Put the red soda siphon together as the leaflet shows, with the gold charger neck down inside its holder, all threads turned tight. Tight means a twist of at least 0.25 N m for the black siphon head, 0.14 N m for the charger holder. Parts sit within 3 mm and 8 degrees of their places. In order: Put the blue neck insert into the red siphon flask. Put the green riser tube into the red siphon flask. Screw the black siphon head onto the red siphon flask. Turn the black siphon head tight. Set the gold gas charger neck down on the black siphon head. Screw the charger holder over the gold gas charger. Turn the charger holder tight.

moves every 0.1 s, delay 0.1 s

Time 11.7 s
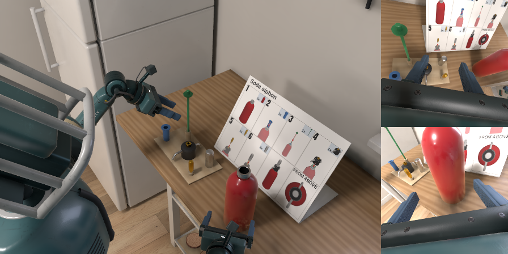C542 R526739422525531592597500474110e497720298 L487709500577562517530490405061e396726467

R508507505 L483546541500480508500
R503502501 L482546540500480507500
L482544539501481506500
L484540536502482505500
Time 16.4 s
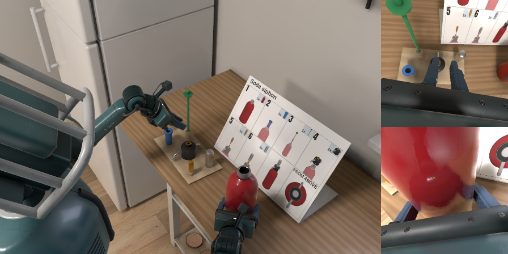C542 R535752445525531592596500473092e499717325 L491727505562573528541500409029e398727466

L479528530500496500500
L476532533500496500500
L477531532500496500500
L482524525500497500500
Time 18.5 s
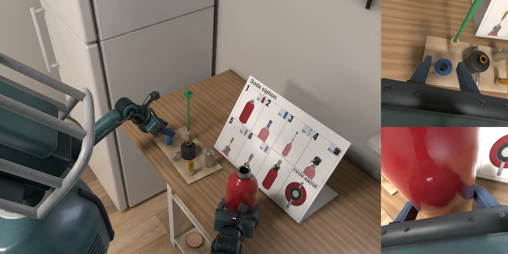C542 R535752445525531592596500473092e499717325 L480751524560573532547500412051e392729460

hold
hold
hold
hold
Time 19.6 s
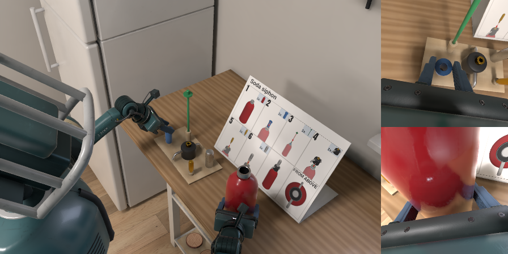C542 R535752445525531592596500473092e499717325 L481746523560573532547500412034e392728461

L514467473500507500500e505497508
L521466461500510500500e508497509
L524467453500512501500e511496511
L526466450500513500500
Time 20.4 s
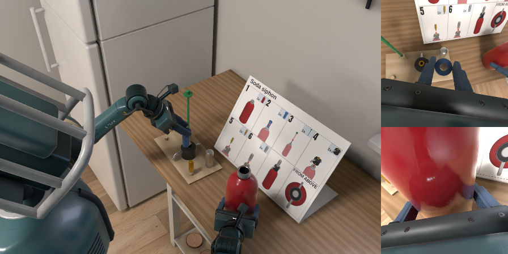C542 R535752445525531592596500473092e499717325 L498720489567573513520500402034e401724471

L527467447499513500500e543489518
L526467448499513500500e547486516
L525467449499513500500e551484512
L526466449499513500500e552478512
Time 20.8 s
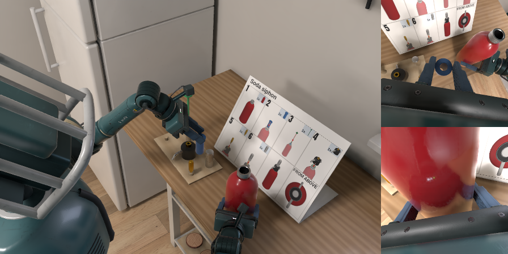C542 R535752445525531592596500473092e499717325 L509706467568574501501500400034e418719478

L526468450499512500500e550472511
L524470454500511500500e544469511
L518477465499509499500e534478504
L512485477499506499500
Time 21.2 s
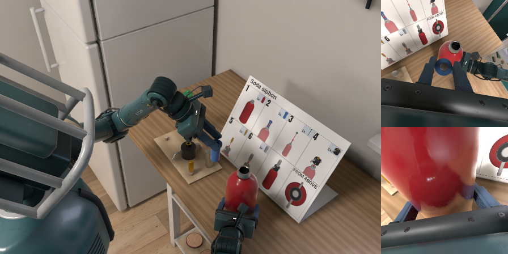C542 R535752445525531592596500473092e499717325 L520692446567574489484501401034e442706483

L506493489
L502497496
L500499500500501500500
hold
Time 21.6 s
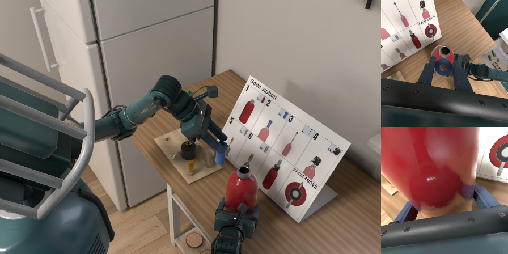C542 R535752445525531592596500473092e499717325 L521690443567573487481500402034e445705482

hold
L505501499
L511501497
L520502495
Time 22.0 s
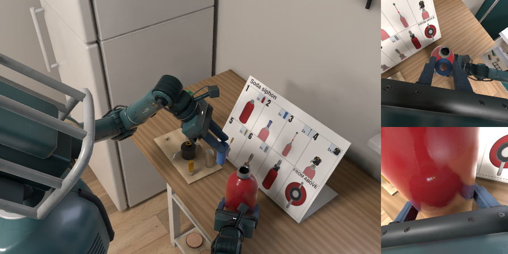C542 R535752445525531592596500473092e499717325 L523690442566574487480500402034e447705482

L527503493
L528504493
L525505493
L518507495
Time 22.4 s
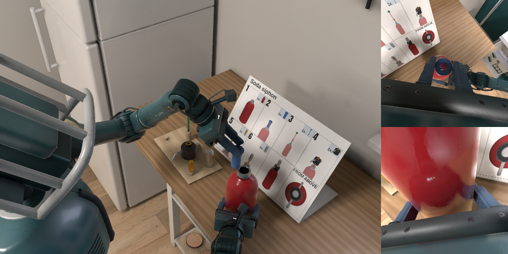C542 R535752445525531592596500473092e499717325 L534692439566574487480500402034e454704478

L511509498499499499500
L505514499
L501519500500500500500
L499530500
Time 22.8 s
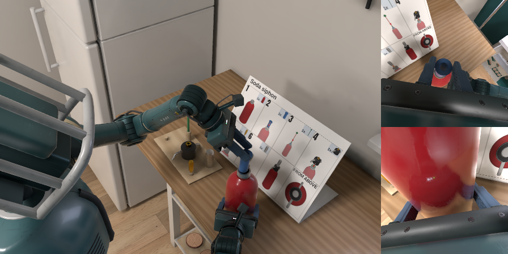C542 R535752445526531592596499473092e499717326 L538694438569571486481500402035e453706477

L499539502
L498539503
L497533503e489511497
L498522501
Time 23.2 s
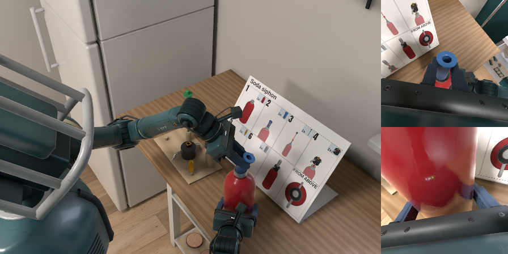C542 R535752446525531592596500473091e499717325 L538706438569571486480500402025e447712476

L499511501
L499504501
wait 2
L500501500500500501500
L500499500500500500504
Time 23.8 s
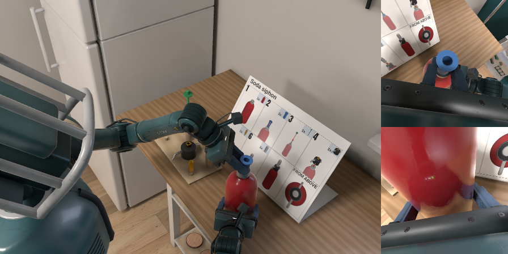C542 R535752446525531592596501473091e500717326 L538708438568572486480500402025e447712476

hold
L500499500
hold
L500499500
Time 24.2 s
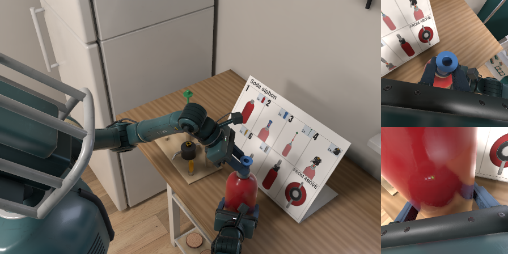C542 R535752445525531592596501473091e500717325 L538708438568572486480500402029e447712476

L497499500
L494499501
L492500502
L492501502
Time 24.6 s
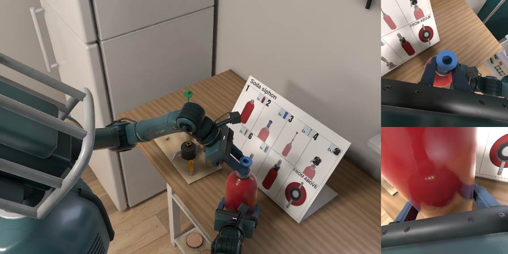C542 R535752445525531592596501473091e500717325 L536708439568572486480500402029e445712477

L493503501
L493505501
L493506501
L493505501
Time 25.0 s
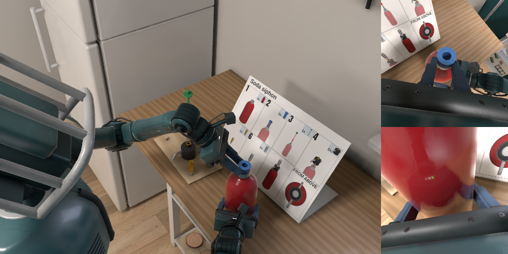C542 R535752445525531592596501473091e500717325 L533709439568572486480500402029e442713478

L492503501
L492501501
L495500501
hold
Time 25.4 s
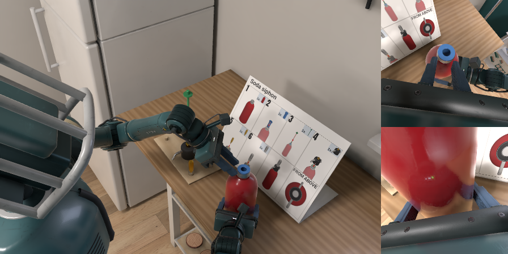C542 R535752445525531592596500473091e500717325 L530710440568572486480500402029e439713479

hold
hold
L495493503500499500509
L489485507500497500500
L481474517500494500500
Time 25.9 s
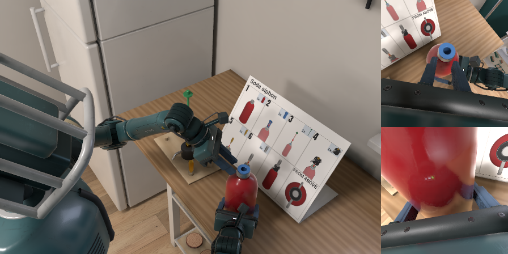C542 R535752445525531592596501473091e500717325 L528708441568572487481500402034e439713479

L475468526500491501500
L472470538500490501500e482483517
L472477548501489501500e473485517
L474487556501488501500e464488515
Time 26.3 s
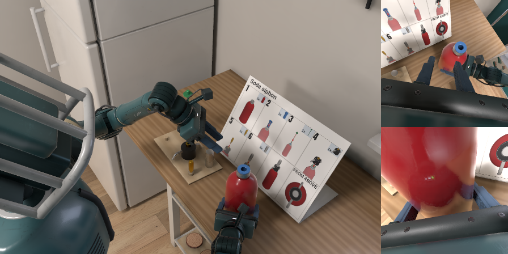C542 R535752445525531592596501473091e500717325 L517695457568573498497500400038e431705487

L478495559500488501500e461492511
L481502561500489500500e462497505
L483506562501489500500e467502500
L484508562501489500500
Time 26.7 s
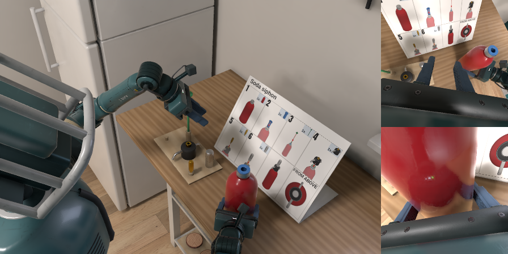C542 R535752445525531592596501473091e500717325 L509695479568573507511500401038e418703490

L485508562501489499500
L485509563501489499500
L485510563501490499500
L485510561500490499500
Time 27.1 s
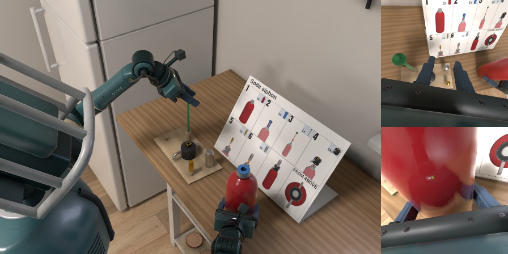C542 R535752445525531592596500474091e500717325 L502699505567572518526500403038e409706488

L486508555500491499500
L489506543501493499500
L493504528501495499500
L497503513
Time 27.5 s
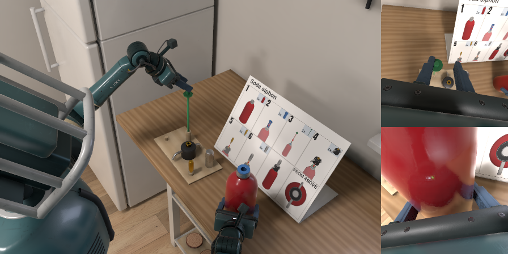C542 R535752445525531592596500474091e500717325 L497702527565571526537500407038e405706487

hold
hold
L500500500
L500501500500499500490
L501502501
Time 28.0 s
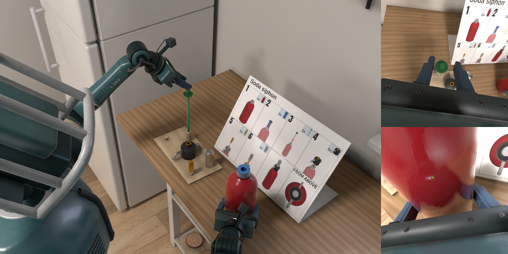C542 R535752445525531592596500474091e500717325 L497702528565571527538500407038e405706487

L501505501
L502509501
L503512501
L504513502e502507496
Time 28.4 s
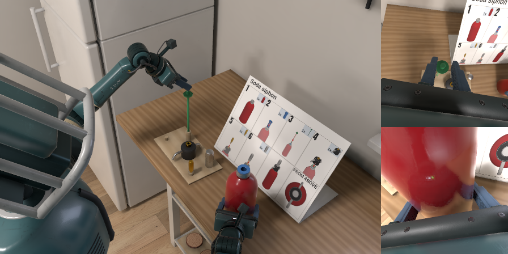C542 R535752445525531592596500474091e500717325 L497705528565571527539500408028e405708486

L503513502e502507496
L503510501e501505497
L502507501e501502498
hold
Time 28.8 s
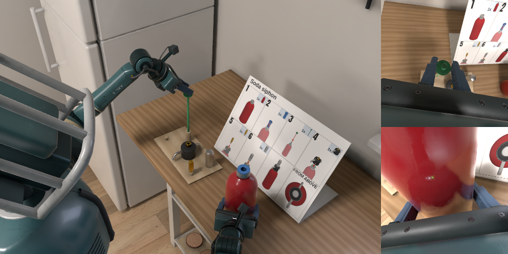C542 R535752445525531592596500474091e500717325 L499710529565571527538500408028e406710485

hold
hold
L500500500500500500472
hold
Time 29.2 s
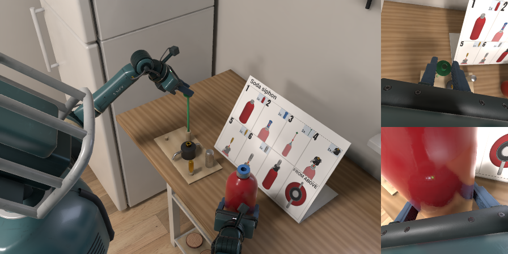C542 R535752445525531592596500474091e500717325 L499710529565571527539500408023e406710485

hold
hold
hold
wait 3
L499495500
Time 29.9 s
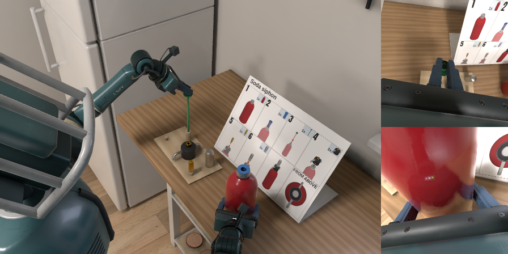C542 R535752445525531592596500474091e500717325 L499710529565571527539500408011e406710485

L499489500
L500480499
L501473499
L501468497500501501500
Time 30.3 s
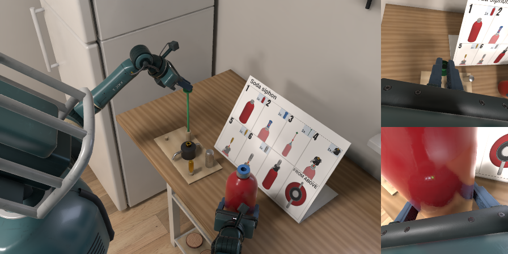C542 R535752445525531592596500474091e500717325 L499704529565571527539500408011e407708487

L503465492500503500500
L508464481500506500500
L513463469500509500500e512478512
L517461460500512500500e514475512
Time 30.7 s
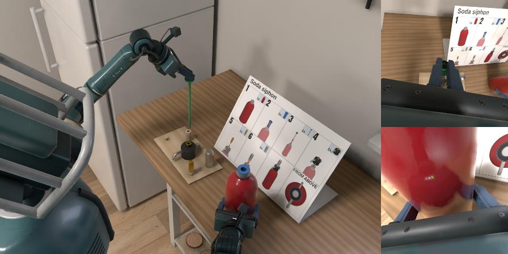C542 R535752445525531592596500474091e500717325 L502688521566572522531500405011e410696493

L519461455500514500500e514470512
L519461454499514499500e517469510
L519462454499514499500e524474507
L520464454499514499500e537483502
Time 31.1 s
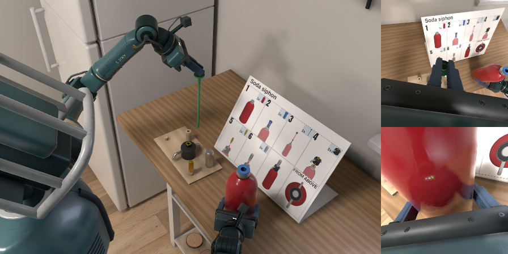C542 R535752445525531592596500473091e500717325 L510671502569572509512500401011e418684497

L521464452499515500500e547488498
L522466450500515500500e548486495
L522468448500515499500e544481493
L522472446499515499500e538478492
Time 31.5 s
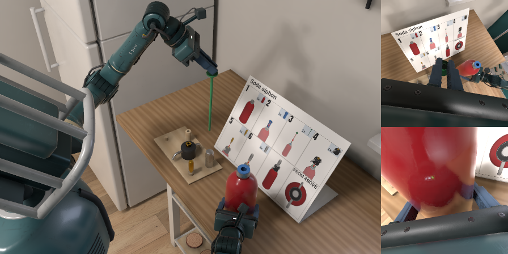C542 R535752445525531592596500473091e500717325 L519657481569572494491500400011e437678496

L523477444499515499500e535481490
L524483443500515499500
L524488442500515500500
L523492444500514500500
